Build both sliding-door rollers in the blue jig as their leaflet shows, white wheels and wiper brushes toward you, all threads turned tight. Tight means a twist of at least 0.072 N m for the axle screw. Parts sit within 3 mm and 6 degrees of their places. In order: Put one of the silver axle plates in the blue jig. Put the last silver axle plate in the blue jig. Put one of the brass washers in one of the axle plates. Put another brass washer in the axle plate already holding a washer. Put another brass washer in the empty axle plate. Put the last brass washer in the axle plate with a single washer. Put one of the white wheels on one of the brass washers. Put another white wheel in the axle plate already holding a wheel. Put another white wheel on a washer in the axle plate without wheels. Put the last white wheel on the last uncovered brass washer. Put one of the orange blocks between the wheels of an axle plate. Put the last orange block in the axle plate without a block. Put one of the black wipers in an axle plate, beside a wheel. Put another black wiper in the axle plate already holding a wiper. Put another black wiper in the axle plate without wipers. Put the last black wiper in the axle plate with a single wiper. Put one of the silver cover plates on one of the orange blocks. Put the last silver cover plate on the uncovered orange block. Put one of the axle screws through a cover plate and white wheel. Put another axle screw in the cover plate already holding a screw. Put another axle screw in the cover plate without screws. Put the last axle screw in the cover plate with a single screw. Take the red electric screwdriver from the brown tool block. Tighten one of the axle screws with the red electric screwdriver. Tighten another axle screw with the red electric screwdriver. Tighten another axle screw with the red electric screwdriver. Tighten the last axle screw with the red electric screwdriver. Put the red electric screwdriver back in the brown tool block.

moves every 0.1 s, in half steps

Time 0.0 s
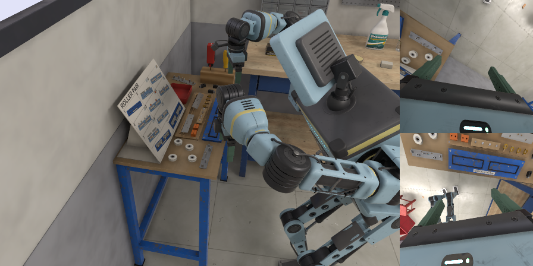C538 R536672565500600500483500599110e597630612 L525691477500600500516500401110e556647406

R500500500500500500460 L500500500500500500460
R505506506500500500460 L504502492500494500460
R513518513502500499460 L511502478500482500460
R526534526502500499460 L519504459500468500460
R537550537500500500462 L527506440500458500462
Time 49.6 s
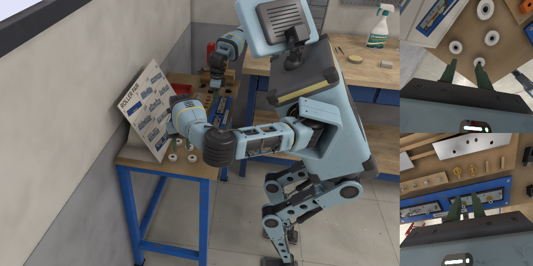C538 R520727614500600500520499598024e570652669 L483723514499600500595500531043e516662444

R442508546e492506496
R453510537e492506496
R467512526
R480512516
R491512507
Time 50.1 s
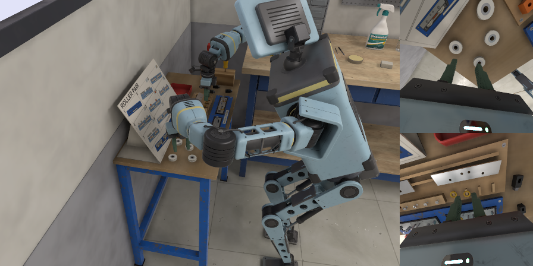C538 R510730621500600501520499598024e568654668 L483723514499600500595500531043e516661444

R497508502
R498504501
hold
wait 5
R500510500
R500518500
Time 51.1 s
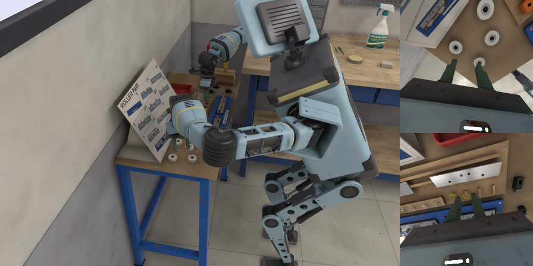C538 R510731621500600501520499598024e568655668 L483723514499600500595500531043e516661444

R501522502
R500518500
R500514500
R500508500
R500504500
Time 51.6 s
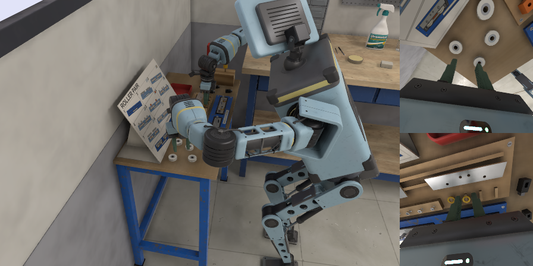C538 R510735621500600501520499598024e567657668 L483723514499600500595500531043e516661444

hold
R500502500500500500489
hold
R500500500
hold
R500498500
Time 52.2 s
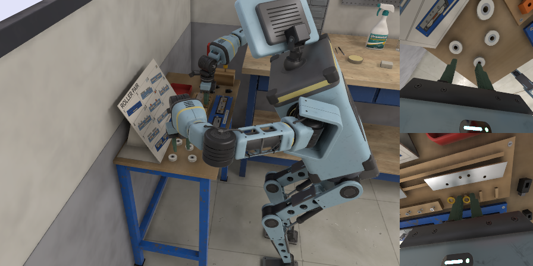C538 R510736621500600501520499598018e567657668 L483723514499600500595500531043e516661444

R500486500
R502472499
R501468492
R502470480
R508478458e483480483
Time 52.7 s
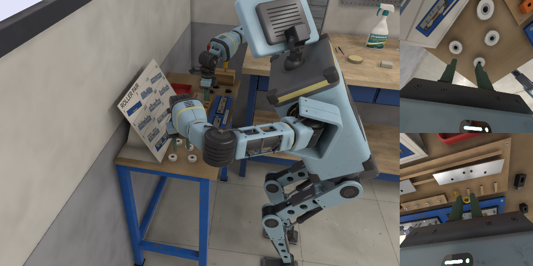C538 R511729619500600501520499598017e567655668 L483723514499600500595500531043e516661444

R510486436e473478473
R511492414
R514496402499500498500
R513496395
R515500393
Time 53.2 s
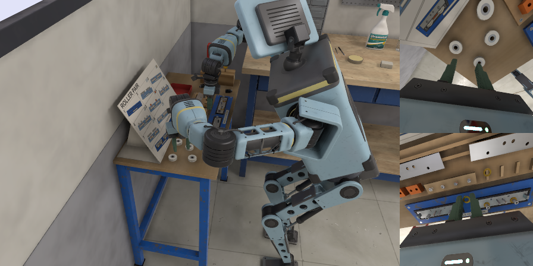C538 R514727594500600501520499598017e557651657 L483723514499600500595500531043e516662444

R516500395e449486433
R515498393
R514496399
R514500409
R511502424
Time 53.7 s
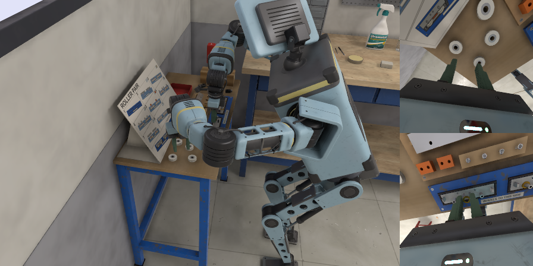C538 R519727568500600501520499598017e544649638 L483723514500600500595500531043e516662444

R508504443
R504508461
R501510476
R501512489e496498488
R502510496
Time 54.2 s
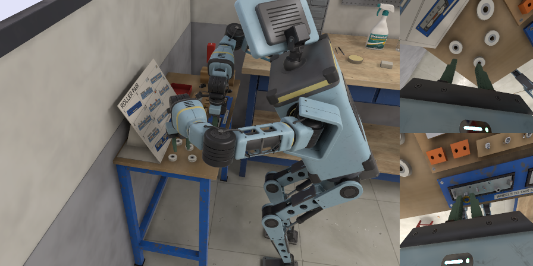C538 R520729560500600501520499598017e541650630 L483723514499600500595500531043e516661444

hold
R500502500
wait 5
R500502500
R498506501502500499500
R498508501
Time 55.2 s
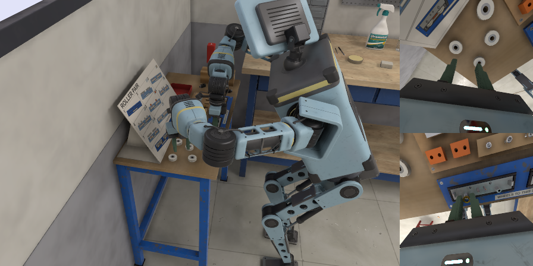C538 R519730560500600501520499598017e540650630 L483723514499600500595500531043e516661444

R500508500
R499508498
R500510500
R500510500
R500510500
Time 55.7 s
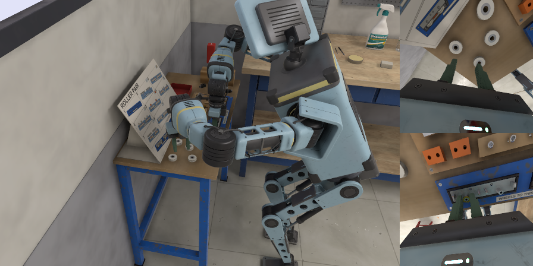C538 R519732560500600501520499598017e540652629 L483723514499600500595500531043e516661444

R500510500
R500510500
R500508500
R500508500
R500506500
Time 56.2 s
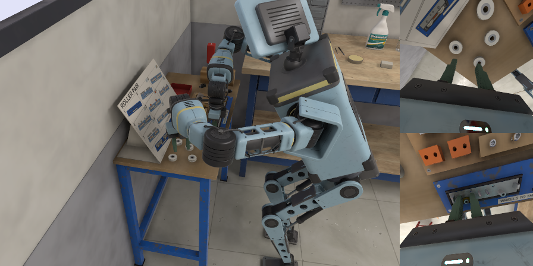C538 R519735560500600501520499598017e539653629 L483723514499600500595500531043e516661444

hold
hold
R500500500500500500510
R500500500500500500507
hold
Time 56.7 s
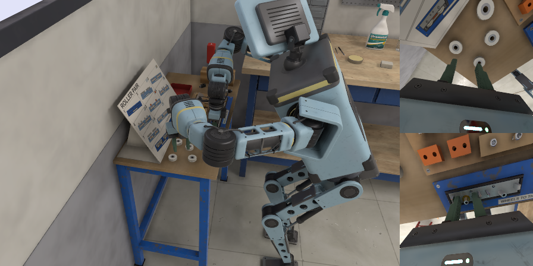C538 R519735560500600501520499598024e539653629 L483723514499600500595500531043e516661444

hold
R500498500 L500500500503498500500
R500484500 L491504502511492504500
R500468500 L483508504520486512500
R500462503 L474512500524484514500
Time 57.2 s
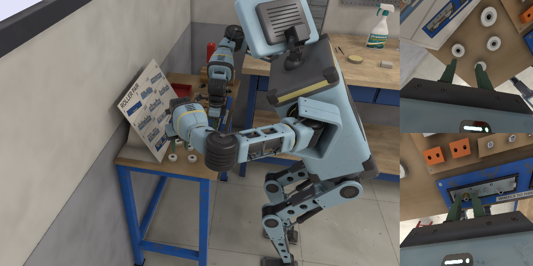C538 R519731560500600501520499598024e540652629 L481724515494599510593502537043e517663441

R499466508 L469516499527482514500
R494474525 L468518502528482513500
R489484547 L475518504528484513500
R483494575e529496559 L483514504529484510500
R480500593e535500567 L490510503527484509500
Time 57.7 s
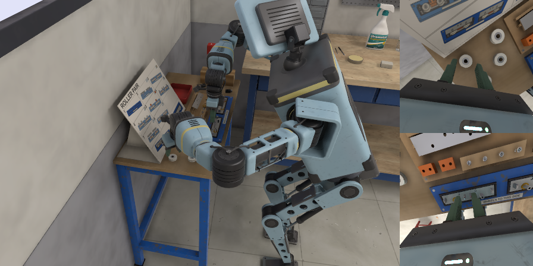C538 R516726572501600501520499598024e544649638 L474728515480592533585500552043e523669431

R477502603e542502572 L494508502518490506500
R475502607 L497508502
R475504610
R477504608 L500502500
R479504596501500502500
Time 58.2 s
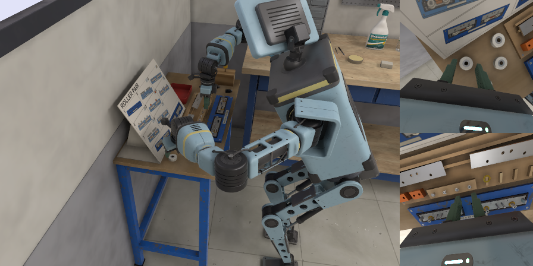C538 R510727601501600501520499598024e556652656 L474729516477590537584499554043e525671428

R482506581e534506537
R486510562
R490512542
R495512522
R497510510
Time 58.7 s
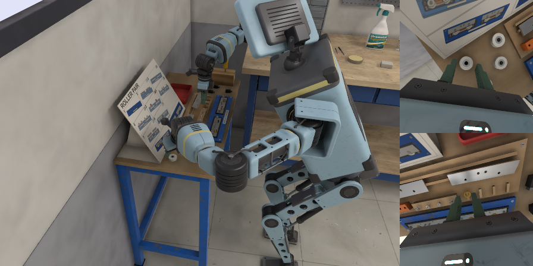C538 R507730613500600501519499598024e562654663 L474729515477590537584499554043e525671428

R500506503
hold
hold
R500500500
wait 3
R500510500
R500520500
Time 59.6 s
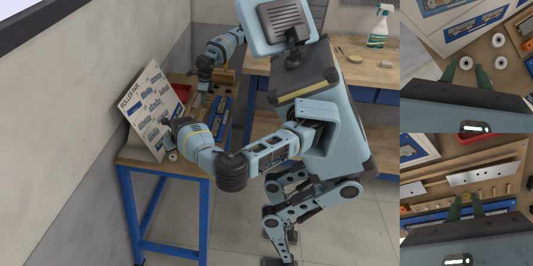C538 R507732613500600501520499598024e562655663 L474729515477590537584499554043e525671428

R500522500
R498518501
R500514500
R500510500
hold
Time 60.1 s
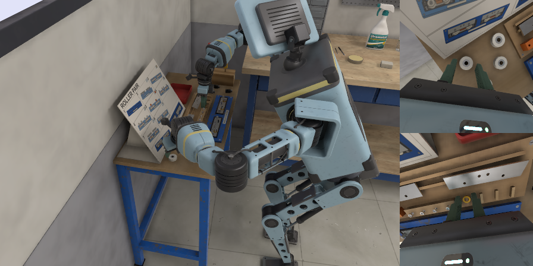C538 R507736613500600501520499598024e561657663 L474729515477590537584499554043e525671428

hold
R500500500500500500489
hold
hold
hold
R500498500
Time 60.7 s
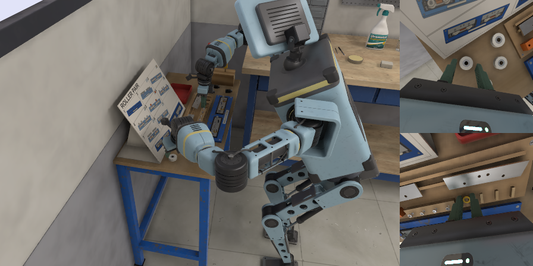C538 R507736613500600501520499598017e561657663 L474729515477590537584499554043e525671428

R500486500
R502472499
R504466492
R507470484
R517478463e494480489
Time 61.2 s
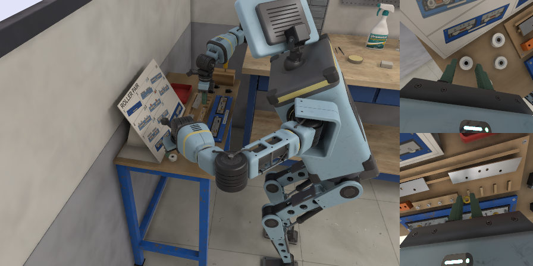C538 R508729611500600501520499598017e561654663 L474729515477590537584499554043e525671428

R526484443499500498500e484482480
R534490421e477484475
R540496412e471486467
R542498408e466484458
R538498416
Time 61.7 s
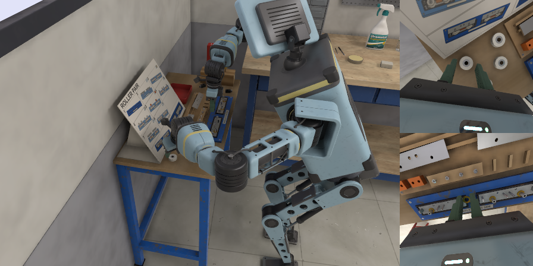C538 R518727589500600501520499598017e555650655 L474729515477590537584499554043e525671428

R532500431
R524504447
R515508465
R509510480
R505512491
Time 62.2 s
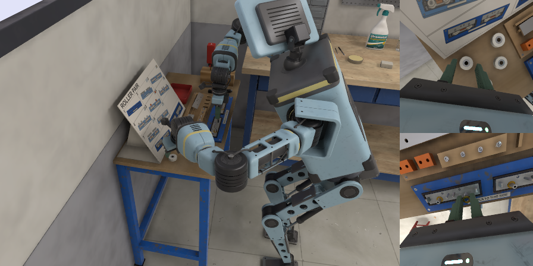C538 R523728579500600501520499598017e549649647 L474729515477590537584499554043e525671428

R500510497
R500506500
hold
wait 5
R500502500
R498506501
